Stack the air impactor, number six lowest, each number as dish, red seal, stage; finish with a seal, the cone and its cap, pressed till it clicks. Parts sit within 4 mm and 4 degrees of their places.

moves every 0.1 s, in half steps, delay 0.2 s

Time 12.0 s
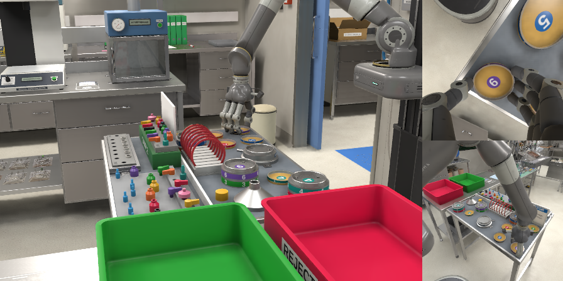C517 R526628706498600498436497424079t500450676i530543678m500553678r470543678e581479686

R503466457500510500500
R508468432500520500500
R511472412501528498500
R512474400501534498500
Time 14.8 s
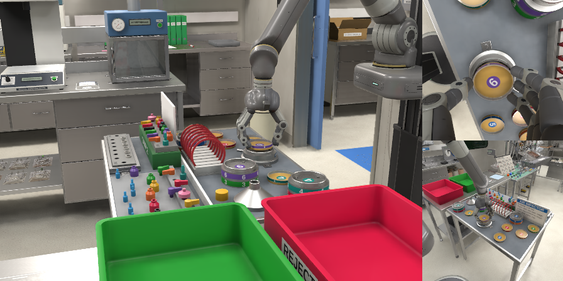C517 R539618624497600499400497500079t500450676i530542678m500552678r470542678e596467627

R502508501t500499500i500501500m500501500r500501500
Rt500498500i500502500m500502500r500502500
Rt500497500i500504500m500503500r500503500
Rt500496500i500505500m500504500r500505500
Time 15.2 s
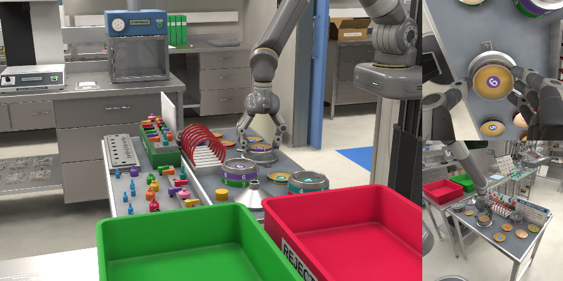C517 R539620624497600499400497500082t500449676i530543678m500553678r470544678e595468627

Rt500491500i500514500m500509500r500513500
Rt500493500i500512500m500505500
Rm500501500
R500498500m500497500
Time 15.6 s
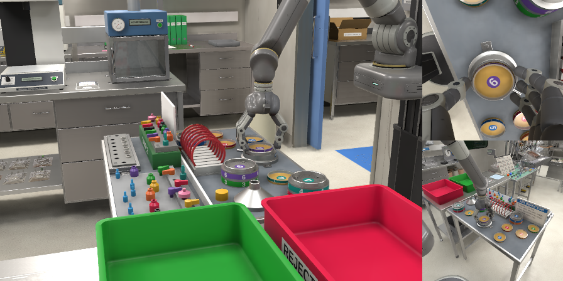C517 R539620624497600499400497500094t500443676i530552678m500560678r470552678e595468627

R500490500
R498478499
R497460495505502504500
R490444487509502507500t500505500i500496500m500496500r500496500
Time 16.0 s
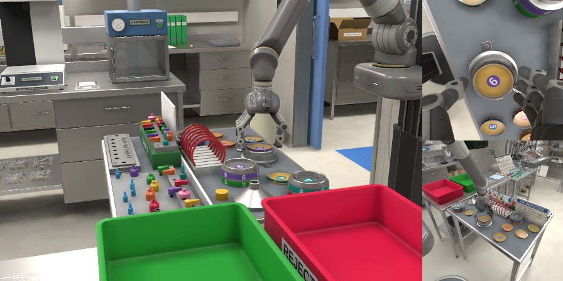C517 R539619624497600499400497500095t500440676i530557678m500558678r470557678e595468627

R482442471517500511500t500512500i500488500m500488500r500488500e553482455
R472450458525502517500i500488500m500488500r500488500e550496440
R463462450530502521500t500511500i500488500m500488500r500488500e547512425
R458472444530502521500t500511500i500488500m500488500r500488500
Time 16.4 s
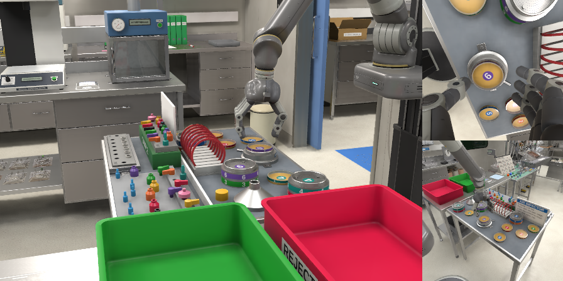C517 R535607620490599508400490500081t500447676i530550678m500551678r470550678e604463623

R455482441530504521500t500511500i500488500m500488500r500488500
R450488440531502522500t500512500i500488500m500488500r500488500
R450492440531502522500t500512500i500488500m500487500r500488500
R449498442530502523500t500513500i500488500m500487500r500488500
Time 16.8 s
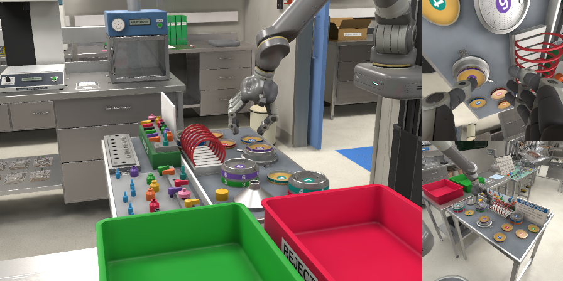C517 R526601609476593529403475499055t500459676i530536678m500537678r470536678e613469605

R448502444530502523500t500512500i500495500m500494500r500495500
R446506445530502523500t500506500i500495500m500494500r500495500
R445510447530502523500t500501500i500499500m500499500r500499500
R443514450530500523500t500504498i500496499m500496499r500496499
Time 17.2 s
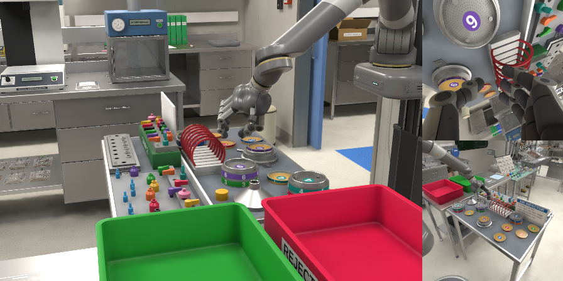C517 R514600596463579549408460494029t500473676i530525678m500525678r470525678e619487585

R442516454531500522500t500503500i500498500m500498500r500498500
R441520461530502521500t500505499i500498500m500497500r500498500
R441526474522502517500t500507498i500497499m500496499r500497499
R446528488517500514500t500500501i500499500m500501500r500500501
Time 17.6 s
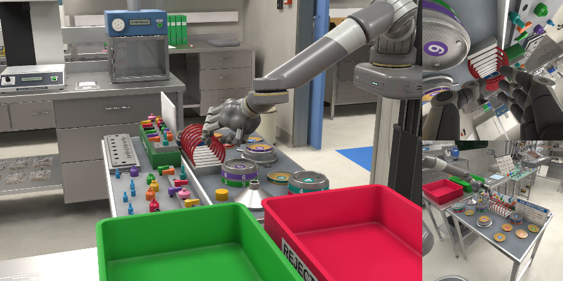C517 R502602585452559565416448485022t500476676i530522678m500521678r470522678e618514573

R460522502511498509500t500498501r500501500
R477514510m500502500
R491504508i500501500m500501500
R498502503
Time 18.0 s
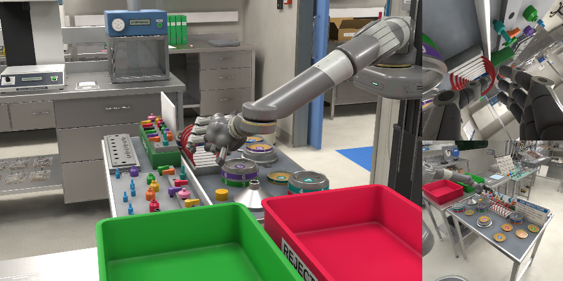C517 R492607583448547571421443479021t500477676i530521678m500521678r470521678e609535574

hold
hold
R495504509
R490508515
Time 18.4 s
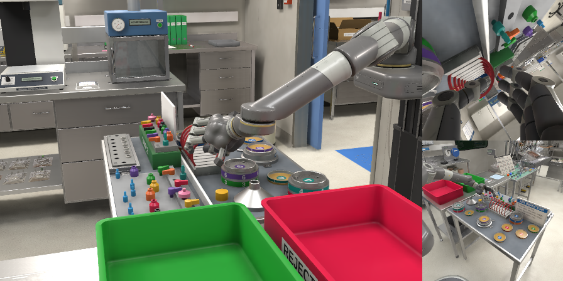C517 R491608584447547571421443479022t500477676i530522678m500521678r470522678e608536575

R487512520
R485512519t500504500i500497500m500496500r500496500
R488510519t500505500i500496500
R490508515t500505500i500496500m500495500r500495500
